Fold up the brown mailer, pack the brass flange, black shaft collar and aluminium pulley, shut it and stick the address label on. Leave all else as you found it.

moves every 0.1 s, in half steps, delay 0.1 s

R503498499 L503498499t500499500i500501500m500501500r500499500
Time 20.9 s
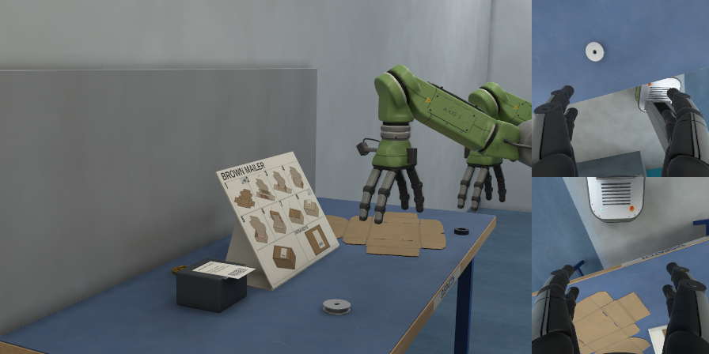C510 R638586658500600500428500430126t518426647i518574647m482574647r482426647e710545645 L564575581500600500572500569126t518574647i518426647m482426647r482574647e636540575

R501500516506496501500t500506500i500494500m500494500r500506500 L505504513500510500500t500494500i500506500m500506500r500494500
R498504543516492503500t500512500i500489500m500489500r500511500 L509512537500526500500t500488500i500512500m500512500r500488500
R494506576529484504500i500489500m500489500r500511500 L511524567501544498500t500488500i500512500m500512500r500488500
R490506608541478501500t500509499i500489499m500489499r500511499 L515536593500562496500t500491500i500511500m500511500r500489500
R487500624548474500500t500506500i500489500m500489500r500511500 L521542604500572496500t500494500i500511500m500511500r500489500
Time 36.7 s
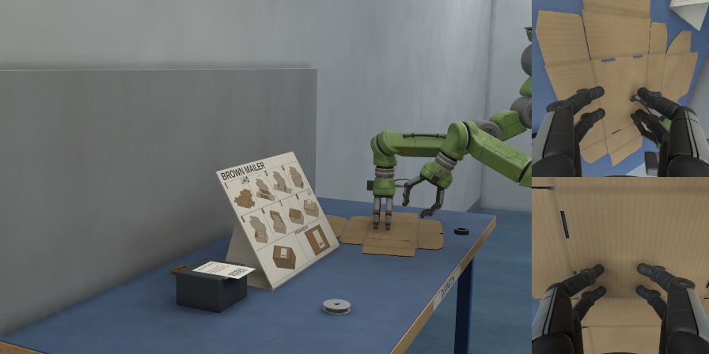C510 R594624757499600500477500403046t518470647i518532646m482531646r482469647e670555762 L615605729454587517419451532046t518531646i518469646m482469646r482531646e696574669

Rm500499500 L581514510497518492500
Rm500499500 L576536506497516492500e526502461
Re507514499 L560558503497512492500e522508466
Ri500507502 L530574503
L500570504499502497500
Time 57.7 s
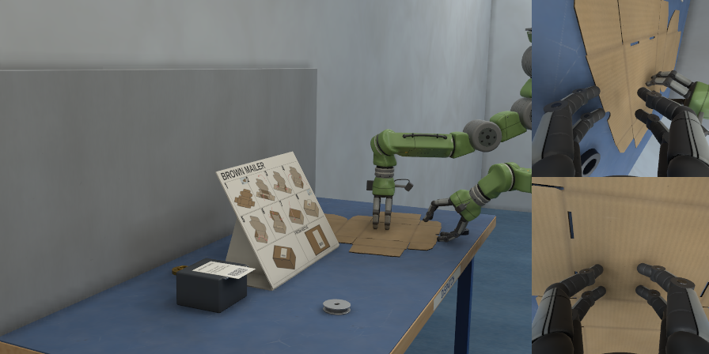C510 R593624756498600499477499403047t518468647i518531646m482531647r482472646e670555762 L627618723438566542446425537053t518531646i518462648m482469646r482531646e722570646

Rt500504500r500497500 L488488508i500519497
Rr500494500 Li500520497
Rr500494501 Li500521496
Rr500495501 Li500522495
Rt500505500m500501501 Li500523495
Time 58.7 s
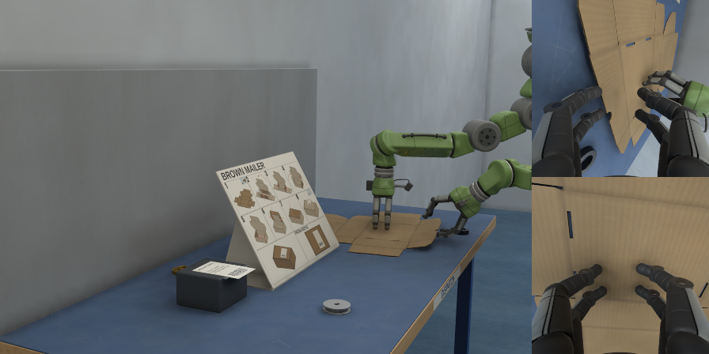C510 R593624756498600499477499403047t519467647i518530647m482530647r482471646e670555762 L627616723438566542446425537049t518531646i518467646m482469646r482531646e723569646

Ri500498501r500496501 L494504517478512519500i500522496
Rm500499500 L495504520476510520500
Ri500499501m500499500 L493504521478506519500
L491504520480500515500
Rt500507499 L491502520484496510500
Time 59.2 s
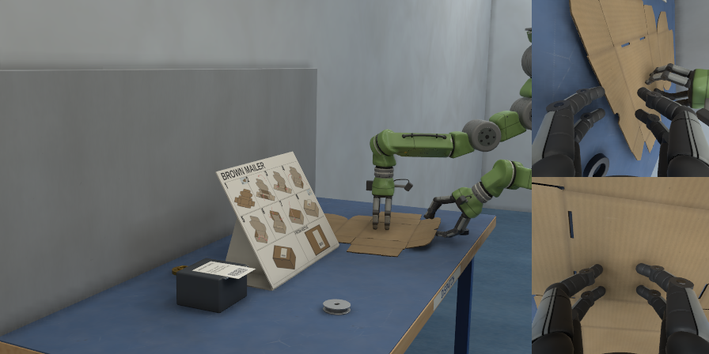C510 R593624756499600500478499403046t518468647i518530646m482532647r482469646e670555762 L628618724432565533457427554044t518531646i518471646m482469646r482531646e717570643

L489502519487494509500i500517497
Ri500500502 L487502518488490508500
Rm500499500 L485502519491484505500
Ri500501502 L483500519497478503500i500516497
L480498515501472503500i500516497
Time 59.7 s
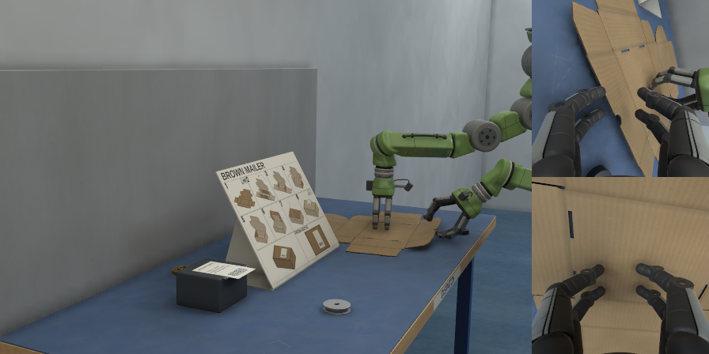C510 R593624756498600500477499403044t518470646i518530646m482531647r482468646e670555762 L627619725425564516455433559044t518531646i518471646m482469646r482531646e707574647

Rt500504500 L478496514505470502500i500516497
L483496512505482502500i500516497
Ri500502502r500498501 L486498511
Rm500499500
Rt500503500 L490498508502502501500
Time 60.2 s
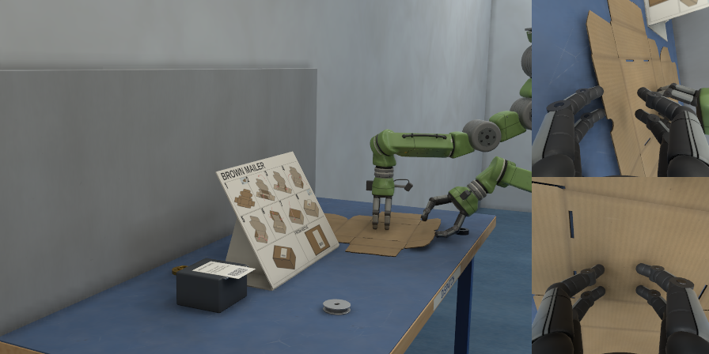C510 R593624756498600500477499403044t518470646i518530646m482531647r482468646e670555762 L625618726423564501444432548047t518531646i518468647m482469646r482531646e702576654

hold
Rt500502500i500503502
L490498508501498503500
L489500506502488501500
L488500503502478501500i500519495
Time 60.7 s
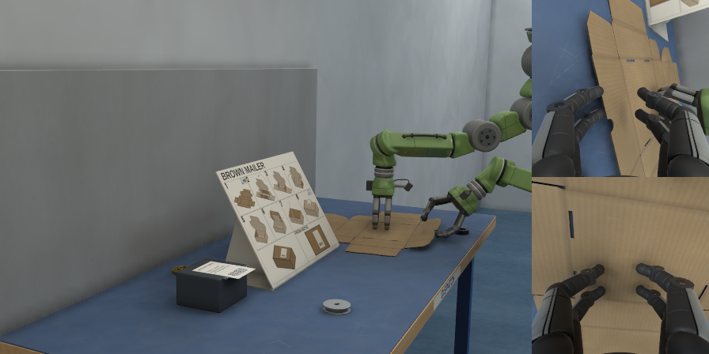C510 R593624756498600500477499403044t518470646i518530646m482531647r482469646e670555762 L625618726423564500443433548047t518531646i518468647m482469646r482531646e702576655

Rt501501500 L488500501505476502500
Ri500504502 L487498500513480501500
L486492498522488501500i500515496
Rt500500501m500498500r500498502 L484486497529494500500i500514496
Rt500499501 L480480495534500498500i500513497
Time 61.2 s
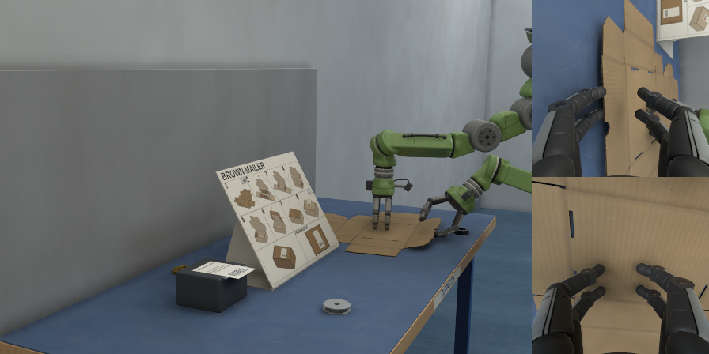C510 R593624756498600499477499403044t519471646i518531646m482531647r482469646e670555762 L624618725425565491435430530043t518531646i518472646m482469646r482531646e700576659

L474474499533506495500i500512497
Rt500498501 L463468503527512493500i500510498
Ri500504503m500501500 L450462508522518490500i500508500e523502508
Rt500498501 L441464515511520490500i500506501m500503500e505506533
Rt500498501i500505503 L433472518502522490500i500503502m500503500e482506549
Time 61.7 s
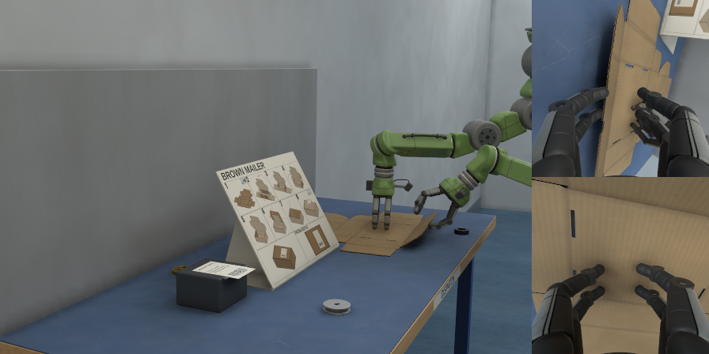C510 R593624756498600500478500403044t518471647i518530646m482530647r482467647e670556762 L618611724431571513431430516039t518531646i518477643m482467647r482531646e707575655

Rt500497501r500500501 L428488513496522485500i500499503e463504558
Rr500500501 L429496507493520481500i500496503m500500499e444504560
Ri500505502r500500501 L430502503493512481500i500496502m500499500
Rt500496500r500501501 L433512502493504481500i500497501m500499500
Rt500495500i500506502 L438520505494502484500i500498500
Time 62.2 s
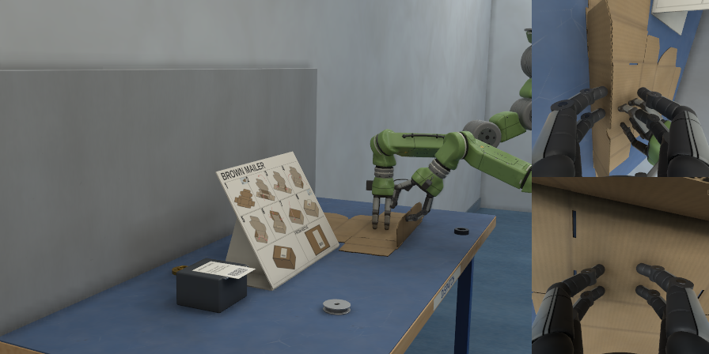C510 R593624756498600500478499403044t518471647i518530647m482531647r482468647e670556762 L601608726445581521425441530042t518531646i518473647m482469646r482531646e696576670

L447524505495500487500
Rr500501501 L469516501
Rr500501501 Li500501500
Li500500499m500502500
hold
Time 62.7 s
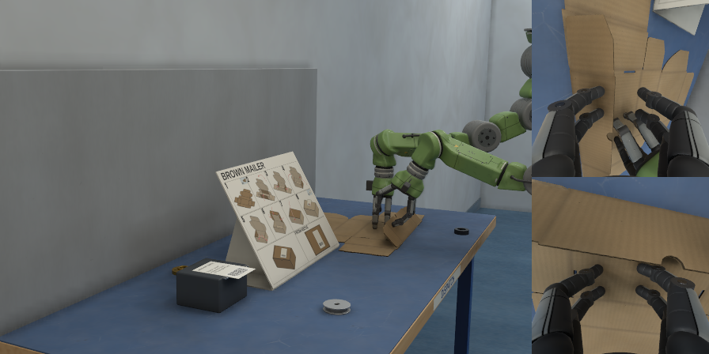C510 R593624756498600500478499403047t518469646i518531646m482531647r482468646e670556762 L592612727454587519419450532046t518531646i518470647m482467647r482531646e684575677

L496504500m500503500
Rt501497501r500502501 L502498495t500496500i500505500m500505500r500495500
L517488488498502499500
L527486484495504491500t500496500m500505500
Rt500498501 L532496484489508480500t500496500i500505500m500505500r500496500
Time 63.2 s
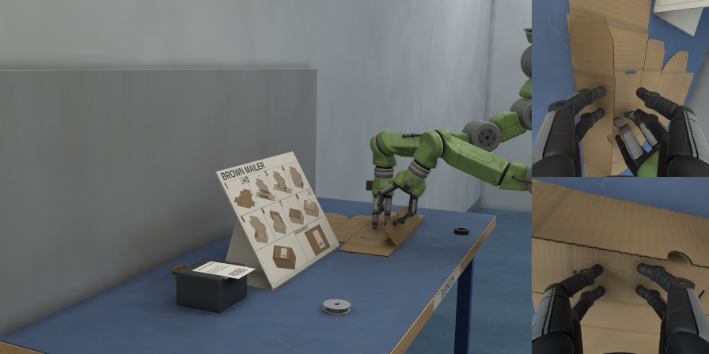C510 R593624756498600500478499403047t519468646i518531646m482531647r482468646e670556762 L594610726454587519420450533040t518528646i518473646m482469647r482528646e686575676

L531508485489510475500t500496500i500499500m500505500r500496500
L525514489493506481500t500496500i500499500m500505500r500496500
L522516490495502487500t500496500m500505500r500496500
Rt500498501 L522516490494500489500t500496500m500500499r500496500
Ri500506503r500503501 L522516490493500490500t500496500m500499500r500496500
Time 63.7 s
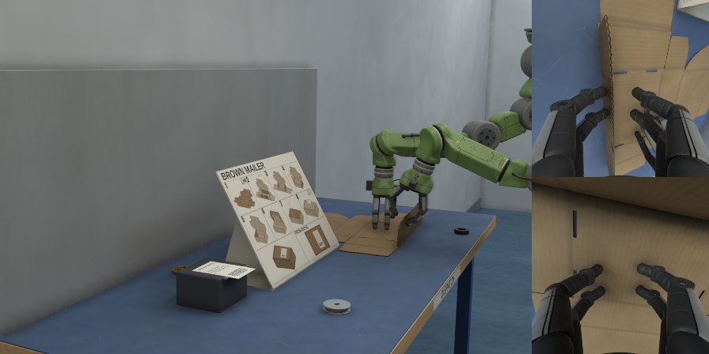C510 R593624756498600500478499403047t519468646i518531646m482531647r482468646e670556762 L602612722469594515415466540033t518523646i518474647m482476647r482523646e685573676

L521516492496500489500t500496500r500496500
Rt500499501m500501500 L514512493497500492500t500496500r500496500
L506506496t500496500r500496500
Lt500496500r500496500
Rm500499500 Lt500496500r500496500
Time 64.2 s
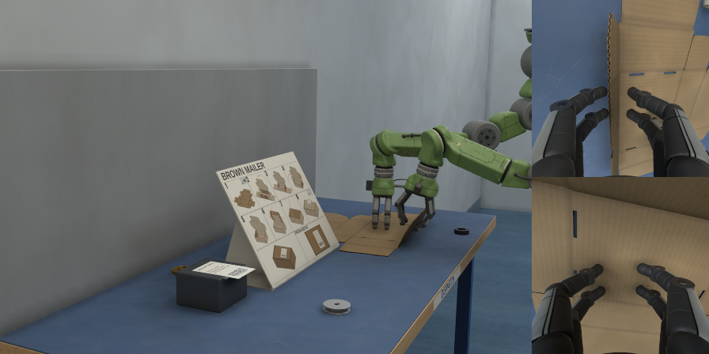C510 R593624756498600500478499403047t519469647i518531646m482531647r482469647e670556762 L607615719476596511413474541027t518517646i518473647m482475647r482517646e686573675

Ri500505503m500499500 Lt500496500r500496500
Rt499498501 Lt500496500r500496500
Lt500496500r500496500
Rt499499501 Lt500496500r500496500
Lt500496500r500496500
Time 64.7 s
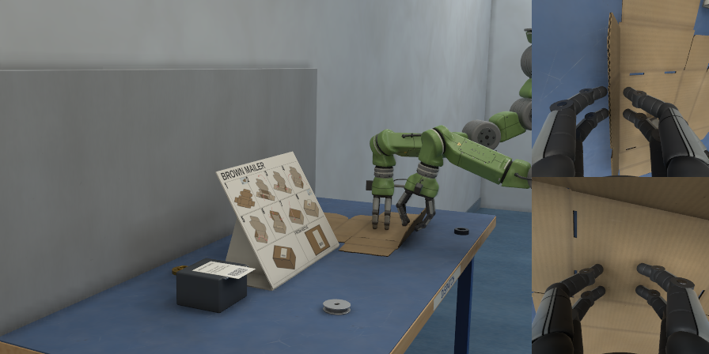C510 R593624756499600500478499403047t519469647i518531647m482531647r482468647e670556762 L607615719476596511413474541021t518510646i518473647m482475647r482511646e686573675

Lt500496500r500496500
Lt500496500r500495500
Lt500499500i500502500m500502500r500499500
Lt500496498i500510498m500510498r500493497
Lt500499500i500505500m500505500r500498500
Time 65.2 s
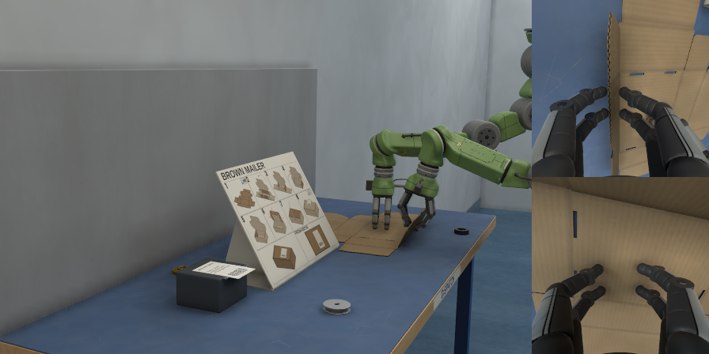C510 R593624756499600500477499403047t518469647i518531647m482531647r482469647e670555762 L607615719476596511413474541015t518505646i518474647m482475647r482506646e686573675

Rr500503500 Li500504500m500505500
Rt499499500 Li500503501m500503501
L500502500i500504501m500504501
Li500504500m500505500
Li500505500m500506500
Li500506499m500501499
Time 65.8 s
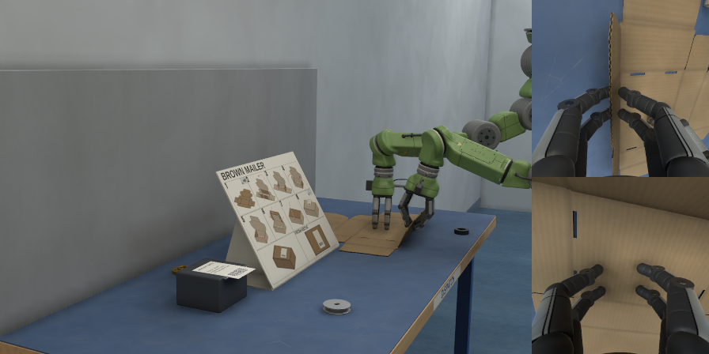C510 R593624756499600499477499403047t518469647i518531647m482531647r482469646e670555762 L607615719476596511413474541006t518504646i518482647m482484647r482504646e687573675

Li500505500
Li500505500
R518540499i500505502 Lt500497499i500505498m500507498r500494498
R518528499 Lt500492496i500512494m500515495r500487494
R518514499t500500501 Lt500488493i500519490m500521491r500481489
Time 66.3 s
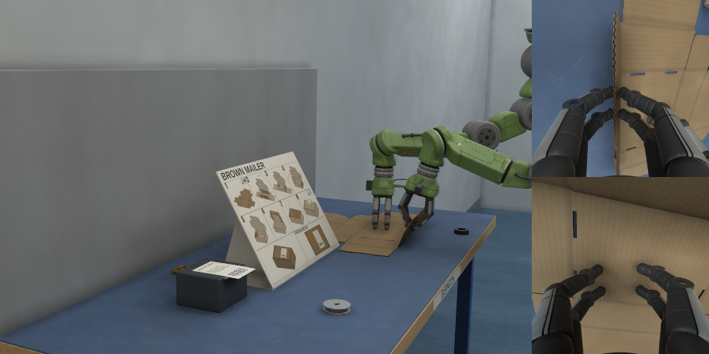C510 R593624756498600499477499403047t518469647i518531647m482531647r482469646e670556762 L607615719476596511413474541001t518504646i518487647m482486646r482504646e687573675

R515496500 Lm500519492
R513482500 Lm500518492
R507480499t501500500r500499500 Lt500490495i500517492
Rt500500499i500497499r500498500
R503496499i500496498
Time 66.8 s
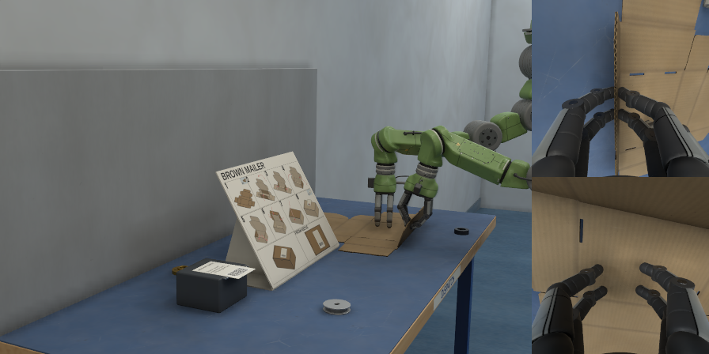C510 R595622756500600499478500403051t518469647i518536649m482531647r482471647e672555762 L607615719476597511413474541000t518502645i518488645m482489645r482502646e687573675

R500498500i500496498r500498500
R502500501e498490499 Le498486499
R511500496 L504500502500498500500
R522500490 L508500501
R521502492 L515502500498494499500
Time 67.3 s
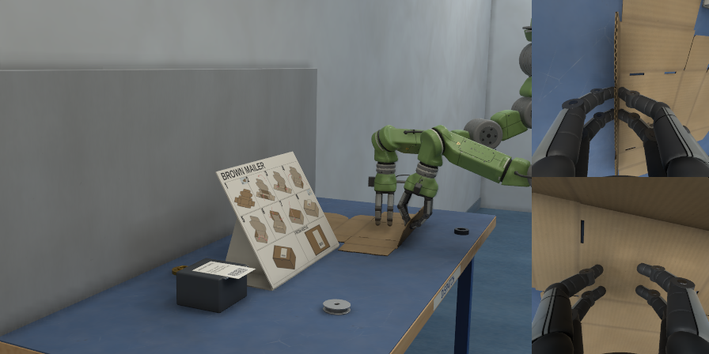C510 R595621756500600500478500402047t518469647i518531647m482531647r482469647e673554762 L607615719476596511413474541000t518502645i518488645m482489645r482502646e687571675

L519498502500490500500
L523500502500488500500
L527500503500488500500
L529500504500486500500
L527500503500486500500
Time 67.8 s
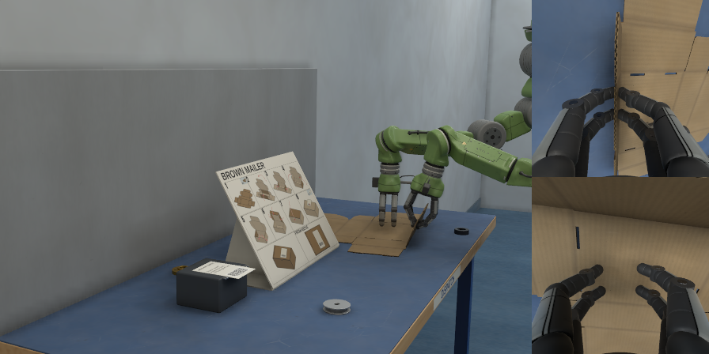C510 R598622755500600500478500402047t518469647i518531647m482531647r482469647e675555762 L612615720476597509409474533000t518502645i518488645m482488645r482502645e691571673

L526500505500488500500
L523500504500490500500i500516493
L516500503498492499500
L510500502500494500500
R503512499 L506500501
